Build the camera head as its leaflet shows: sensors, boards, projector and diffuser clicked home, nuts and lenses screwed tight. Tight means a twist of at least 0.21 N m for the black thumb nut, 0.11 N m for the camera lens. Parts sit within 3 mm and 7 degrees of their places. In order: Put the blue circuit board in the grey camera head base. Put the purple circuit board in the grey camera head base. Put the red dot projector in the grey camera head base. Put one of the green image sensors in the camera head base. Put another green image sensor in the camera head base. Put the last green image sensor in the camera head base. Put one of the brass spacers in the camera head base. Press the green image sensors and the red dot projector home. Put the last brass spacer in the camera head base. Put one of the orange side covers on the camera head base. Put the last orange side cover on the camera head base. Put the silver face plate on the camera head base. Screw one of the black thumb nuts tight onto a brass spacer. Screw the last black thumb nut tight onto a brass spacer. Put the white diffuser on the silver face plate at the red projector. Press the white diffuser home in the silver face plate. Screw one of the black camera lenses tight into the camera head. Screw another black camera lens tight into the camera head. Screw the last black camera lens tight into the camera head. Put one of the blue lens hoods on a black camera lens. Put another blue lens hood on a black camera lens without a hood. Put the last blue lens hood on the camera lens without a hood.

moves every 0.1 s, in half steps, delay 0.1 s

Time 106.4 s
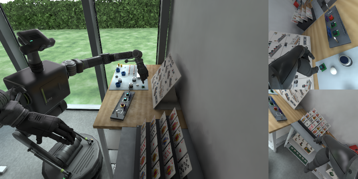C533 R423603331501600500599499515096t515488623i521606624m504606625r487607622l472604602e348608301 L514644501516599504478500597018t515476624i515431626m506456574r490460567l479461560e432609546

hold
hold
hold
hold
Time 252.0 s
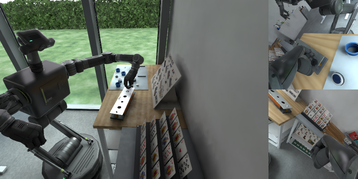C533 R398620338500600500600500499000t521544580i517548625m506543574r490540566l478539559e309602305 L485644483500600499577500563019t516470624i523436625m505436625r490457556l478458551e443604532

L498498496503526501500
L499498498502506499500t499473489i498513495m500511495
hold
Lt499474490
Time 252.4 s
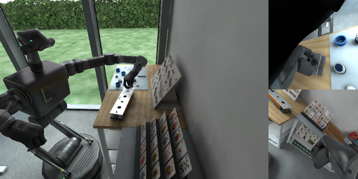C533 R398620338500600500600500499000t521544580i517548625m506543574r490540566l478539559e309602305 L485644483500600499588500547019t516470624i523436625m505436624r490457556l478458551e445603530

L498498496502498499500t499487496i499506498m500506498
L498498496502494499500t500501500i500500501m500500501
L499498498502468499500i500499500m500499500
L497498499502430499500t499501500i500499500m500498500
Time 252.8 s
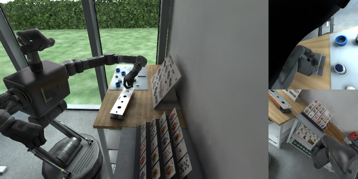C533 R398620338500600500600500499000t521544580i517548625m506543574r490540566l478539559e309602305 L485644483500600500585500553023t517472624i524434626m505435625r490457556l478458551e444604531

L498500501500400500500t499501500i500498500m500498500
L496498502498392501500t500502500i500497500m500497500e435498578
L496498502500390500500t500505500i500495500m500496500r500501502l500501501
L496498502500390500500i500497500m501496500r500502506l501502505
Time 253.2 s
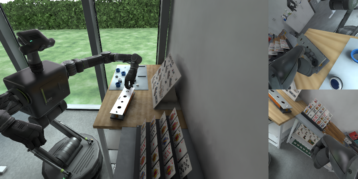C533 R398620338500600500600500499000t521544580i517548625m506543574r490540566l478539559e309602305 L485644482500600501530499595029t516475624i524431625m505432625r490458556l478458551e432604546

L498498501500390500500t499502500r500501504l500502504
L498498501498392501500r500501507l501501506
L498498501499396498500m500499500
L498498501499400498500l501501504
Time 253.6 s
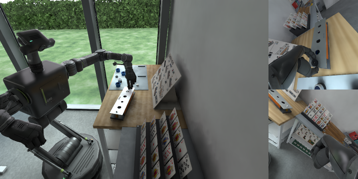C533 R398620338500600500600500499000t521544580i517548625m506543574r490540566l478539559e309602305 L485644483499600501457499590034t515478624i524429625m506429625r490460564l479461558e420603556

L497496499499404498500r500500502l500500502
L499498498500404500500l500500501
L499498498500406500500
L501498497500400500500e530490484
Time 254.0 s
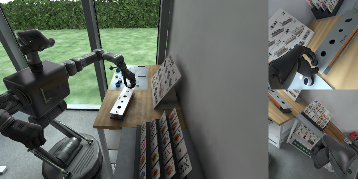C533 R397620338500600500600500499000t521544580i517548625m506543574r490540566l478539559e309602305 L485644483499600501411499546034t515478624i524429625m506429625r490460566l479461560e417603557

L502498499499394498500
L502498499501392497500
L500500500500390500500
L500500500501390502500
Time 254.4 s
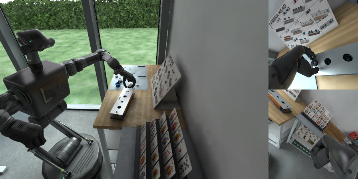C533 R397620338500600500600500499000t521544580i517548625m506543574r490540566l478539559e309602305 L485644482501600499403500474034t515478624i524429625m506429625r490460566l479461560e428602549

L500500500503398501500
L498498501503432501500
L498498501503470501500
hold
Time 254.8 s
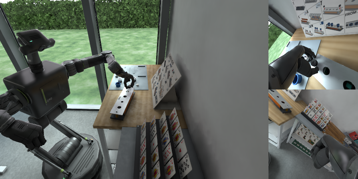C533 R398620338500600500600500499000t521544580i517548625m506543574r490540566l478539559e309602305 L485644482501600500427501432034t515478624i524429625m506429625r490460566l479461560e438602539

hold
hold
hold
L500500500501504502500t500498500i500503500m500502500
L498498501500508500500t500492500i500508500m500508500
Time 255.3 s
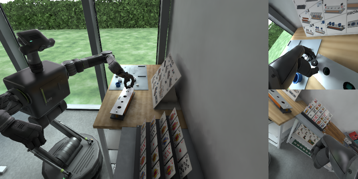C533 R398620338500600500600500499000t521544580i517548625m506543574r490540566l478539559e309602305 L485644482500600500426500432033t515477624i524430625m506429625r490460566l479461560e438602539

L498498501500514500500t500497500i500503500m500502500
L498498501500520500500t501490498i499504499m500504499r500500499l500500499
L500498500500532500500t502479493i498510497m500509496r500500497l500500497
L501498502498546501500t502476492i498512497m500511496l501500497e466492535
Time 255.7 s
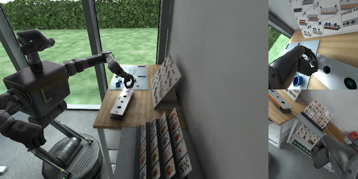C533 R398620338500600500600500499000t521544580i517548625m506543574r490540566l478539559e309602305 L485644482500600501418500443021t516471624i523435625m506434624r490460565l478461558e436602542

L501498502498572501500t502476491i499512496m500510496r500500497
L499498503500596500500t502472489i499512495m499511495r500500497l501499498
L499498503499610498500t502469487i498514495m499513495l501500498
L501498502497612499500t502468486m500513494r500500497l500500498
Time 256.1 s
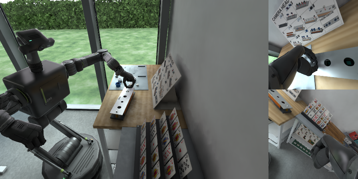C533 R397620338500600500600500499000t521544580i517548625m506543574r490540566l478539559e309602305 L485644482499600501400499500019t516470623i524436624m505435624r490460561l479460555e424602553

L503498501497606499500i498515495l500500498
L503498501497600499500r500499497l500500498
L502498499499596498500
L502498499497596499500r500499498l500499498
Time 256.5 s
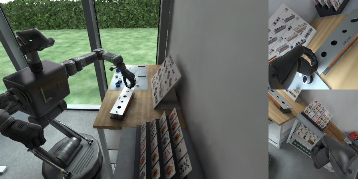C533 R397620338500600500600500499000t521544580i517548625m506543574r490540566l478539559e309602305 L485644483500600501423499564019t516470623i524436625m507435624r490459558l479460553e416603558

L502498499498596501500
L502498499498600501500
L501498497500606500500r499499499l500499499e554500464
L501498497498610501500
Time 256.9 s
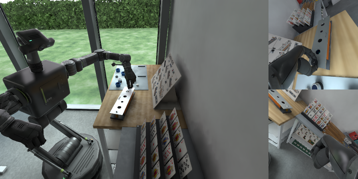C533 R397620338500600500600500499000t521544580i517548625m506543574r490540566l478539559e309602305 L485644483500600501481499598019t516470623i524436625m507435624r490459557l478459551e423603554

L501498497498614501500
L501498497499614503500
L500498496501614502500e577498419
L500498496500616500500
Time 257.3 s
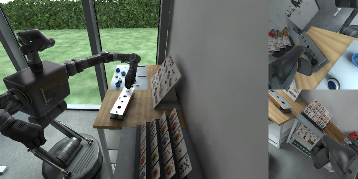C533 R398620338500600500600500499000t521544580i517548625m506543574r490540566l478539559e309602305 L485644483500600500556500583019t516469623i524436625m507435624r490458556l478459551e437604540

L498498496500606500500
L498498496501566502500
hold
hold
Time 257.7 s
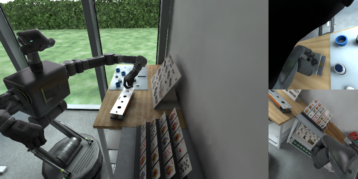C533 R398620338500600500600500499000t521544580i517548625m506543574r490540566l478539559e309602305 L485644483500600500588500547019t517469623i524436625m507435624r490458556l478459551e445604530

Lt501471488i497514495m499512495r500499499
L497498497500498500500t500485495i499507498m499506498r500499500
L497498497500488500500t501500500i501500500m501500500r500501500
L497498497500454500500t500501500i500499500m501499500r500501500e479496531
L497498499502416499500t500501500i500498500m500498500
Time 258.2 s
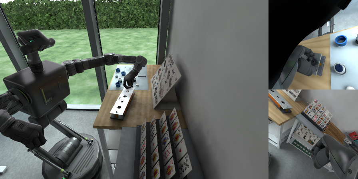C533 R398620338500600500600500499000t521544580i517548625m506543574r490540566l478539559e309602305 L485644483500600500585500552022t517472624i525435625m507435624r490458556l478458551e443604533

L498498501500396500500t500500499i499498500m500498500
L498498501498392501500t500501500i500497500m500497500
L498498501498392501500t500505500i500496500m500496500r500501504l500501501
L497498499500390500500t499505501m500497501r500501503l501502505
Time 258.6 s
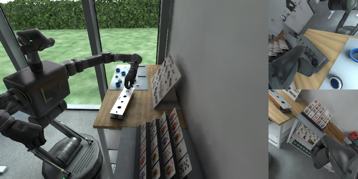C533 R398620338500600500600500499000t521544580i517548625m506543574r490540566l478539559e309602305 L485644483500600501532499595027t516474624i524432625m507432624r490458556l478459551e431604547

L496498500500392500500r500501507l500501504
L497496499499392498500t499501500i499499500l500501503
L498496501497396499500r500501503l501501504
L499498498497402499500m499499500r500500502l501501504
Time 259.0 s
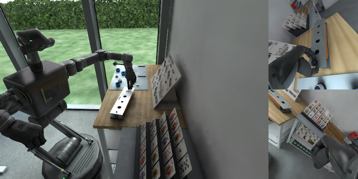C533 R397620338500600500600500499000t521544580i517548625m506543574r490540566l478539559e309602305 L485644483500600501459499591034t515478624i524429625m507429625r490460563l478461556e419603556

L499498498499404498500r500500502
L499498498500406500500
L500498500500402500500r500500501e519494489
L502498499500396500500
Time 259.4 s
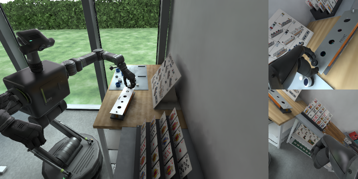C533 R397620338500600500600500499000t521544580i517548625m506543574r490540566l478539559e309602305 L485644483499600500412499547034t515478624i523429625m506428625r490460565l479461559e418603557

L502498499501392497500
L502498499502392499500e570492451
L500498500500390500500
L500498500501390502500
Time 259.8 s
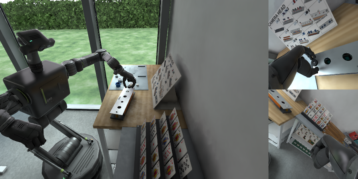C533 R398620338500600500600500499000t521544580i517548625m506543574r490540566l478539559e309602305 L485644483500600499403500476034t515478624i523429625m506428625r490460566l479461559e430601548

L500500500503410501500
L500500500503450501500
hold
hold
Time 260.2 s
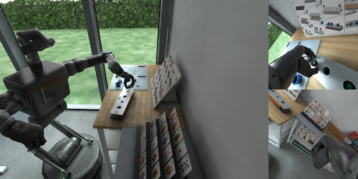C533 R398620338500600500600500499000t521544580i517548625m506543574r490540566l478539559e309602305 L485644482501600500427500432034t515478624i523429625m506428625r490460566l479461559e438602539

hold
hold
hold
L498498501500504500500t500496500i500504500m500504500
L498498501500508500500t500490500i500509500m500510500
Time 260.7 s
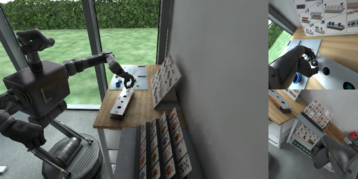C533 R398620338500600500600500499000t521544580i517548625m506543574r490540566l478539559e309602305 L485644482500600500427500432034t515478624i523429625m506428625r490460566l479461559e438602539

L498498501500514500500t500497500i500501500m500501500
L498498501500520500500t501486497i499505499m500506498r500499498l500499499
L500498500500530500500t503474491i498511497m500511495r500500497l501500497
L501498502500546500500t503467486i498516495m500515493r500500497l501500497e467494535
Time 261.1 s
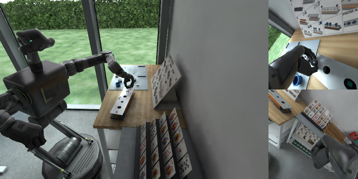C533 R398620338500600500600500499000t521544580i517548625m506543574r490540566l478539559e309602305 L485644482500600500419500441022t516471624i523434625m506434625r490460564l479461558e436602542

L501498502500572500500r500500497l501499497
L501498502500596500500t503467486i499516495m499516494r500500497l501500498
L501498502500610500500r500500497l500500498
L501498502498614501500r500500497l500500498
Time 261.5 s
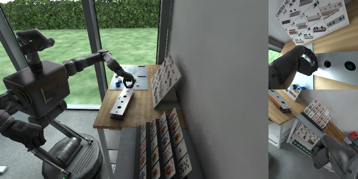C533 R397620338500600500600500499000t521544580i517548625m506543574r490540566l478539559e309602305 L485644482499600501401499489019t516470624i524436625m506436624r490460561l479461555e424602553

L501498502497608499500t502468486m500514494l500500498
L503498501497598499500t501470487i497514495r500499498l500499498
L502500499497594499500t501471488i497513495m501512495r500499498
L502500499497596499500t500472489
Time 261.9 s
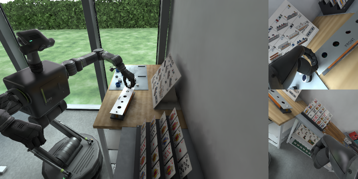C533 R397620338500600500600500499000t521544580i517548625m506543574r490540566l478539559e309602305 L485644483499600501418499558019t517470624i524437625m505436624r490460558l479460552e417603558

L502500499497598499500t500473489i498512496m500511495r500499499l500499499
L502500499498600501500e539498475
L502500499500606500500r499499499l500499499
L501498497500610500500r499499499
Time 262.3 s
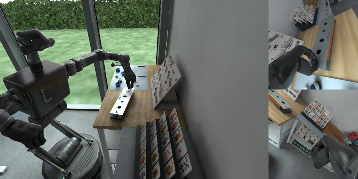C533 R397620338500600500600500499000t521544580i517548625m506543574r490540566l478539559e309602305 L485644483500600501473500596019t517470624i524436625m506436624r490459557l478459551e423603553

L501500497499612503500r500498499
L501500497499614503500e581500426
L501500497501616502500
L500498496500616500500
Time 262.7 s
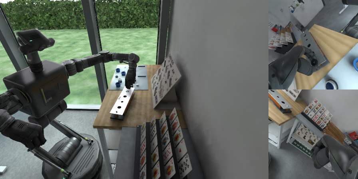C533 R398620338500600500600500499000t521544580i517548625m506543574r490540566l478539559e309602305 L485644483500600500548500588019t517470624i524436625m505436624r490457556l478458551e437603540

L498498496501604502500
L498498496501566502500
L498498496503528501500
Lt499473489m500511496
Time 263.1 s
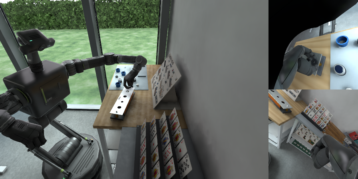C533 R398620338500600500600500499000t521544580i517548625m506543574r490540566l478539559e309602305 L485644483500600499588500548019t517470624i524436625m505436624r490457556l478458551e445604530

hold
Lt498474490
L497498497500498500500t499487496i499506498m500505498e499494503
L497498497500494500500t501500500i500499500m500500499e498494505
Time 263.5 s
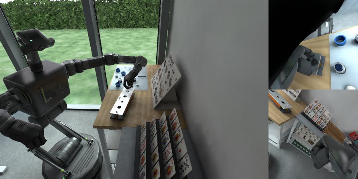C533 R398620338500600500600500499000t521544580i517548625m506543574r490540566l478539559e309602305 L485644483500600500589500547019t516470624i524436625m505436625r490457556l478458551e445603530

L498500496500466500500t500501500m500499500e488498521
L499500498500430500500t500501500i500498500m500498500
L498498501500402500500t500501499i500498500m500498500
L496498502500392500500t500502499i500497500m500496500
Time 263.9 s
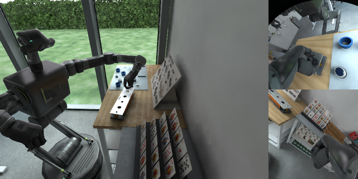C533 R398620338500600501600500499000t521544580i517548625m506543574r490540566l478539559e309602305 L485644482500600500570500572025t517473624i524433625m506434624r490457556l478458551e439604538

L496498502500390500500t499505500i500495500m500496501r500501502l500501501
L496498502500390500500i500497500r500502506l500502505e426492569
L498496501498392501500m501498500r500502504l500501504
L497496499497390499500m501499500r500503504l501501506
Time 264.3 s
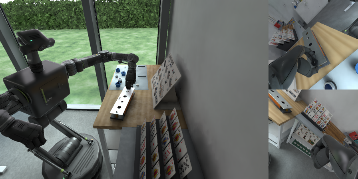C533 R398620338500600500600500499000t521544580i517548625m506543574r490540566l478539559e309602305 L485644483500600501503499600033t516478624i524429625m506430625r490458560l478460554e425603552

L497498499499394498500t499500500r500502504
L497500499499398498500l501501504
L499498498499402498500
L499498498497406499500r500500502
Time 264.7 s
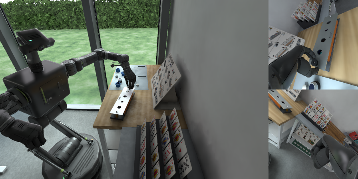C533 R397620338500600500600500499000t521544580i517548625m506543574r490540566l478539559e309602305 L485644483500600501436499577034t515478624i524429625m506429625r490461564l479461559e417603558

L500498500498406501500r500499501
L500500500500400500500r500499501
L501498497500394500500e551492468
L501498497502392499500
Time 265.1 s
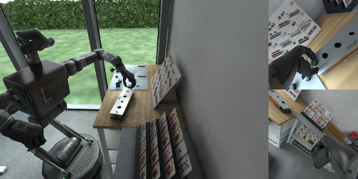C533 R397620338500600500600500499000t521544580i517548625m506543574r490540566l478539559e309602305 L485645483500600500402500520034t515478624i524429625m507429625r491460565l479461560e421602555

L502496499502390499500
L500498500503390501500
L500498500501396502500e574494427
L500500500503432501500
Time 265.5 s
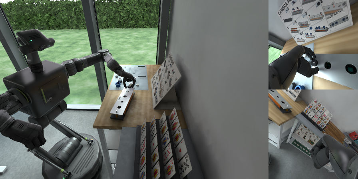C533 R398620338500600500600500499000t521544580i517548625m506543574r490540566l478539559e309602305 L485644483500600499414500449034t515478624i524429625m507429625r491460566l479461560e436601542

L498498501503470501500
hold
hold
hold
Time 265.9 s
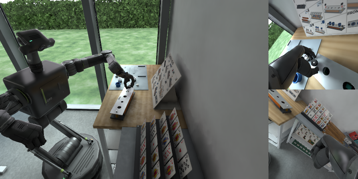C533 R398620338500600500600500499000t521544580i517548625m506543574r490540566l478539559e309602305 L485644482500600500427500431034t515478624i524429625m507429625r491460566l479461560e438601539

L500500500500504500500t500495500i499505500m500505500
L500500500500510500500t500489500i499510500m500510500
L499500503500514500500t500496500i499501500m500502500
L499498503500520500500t501486496i499506498m499506497r500500498l500499498
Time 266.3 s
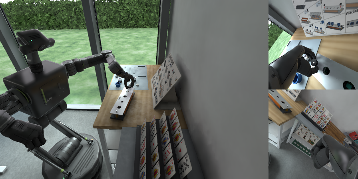C533 R398620338500600500600500499000t521544580i517548625m506543574r490540566l478539559e309602305 L485644482500600500424500435023t515473624i523435625m507434626r491460566l479461560e437601540

L498498501500532500500t503474490i499511496m499512494r500500497l500500497
L501498502500546500500t503467486i498516495m499516493l501500497
L501498502500572500500r500500497l501500497
L501498502498596501500t501468486i498515495m500517493r500500497
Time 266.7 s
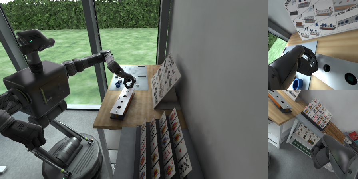C533 R398620338500600501600500499000t521544580i517548625m506543574r490540566l478539559e309602305 L485644482500600500410500456019t517470624i523437624m505436624r491460563l479461557e432602546

L499498503498612501500l500500498
L499498503499614498500r499500497l500500498
L501498502499608498500m499516493l500500498
L501498502497600499500t500469486i498514495r500499498l500499498
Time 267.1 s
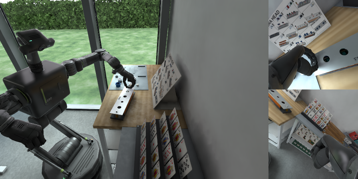C533 R397620338500600500600500499000t521544580i517548625m506543574r490540566l478539559e309602305 L485644482499600501404499528019t517470624i524437624m506435624r490460559l479461554e418603556

L503498501497594499500t500470487i498513495r500499498l500499498
L503498501497594499500i498513496m500515494
L503498501498596501500t500471488r500499499l500499499e523496487
L504498500498602501500t499471488i498512496
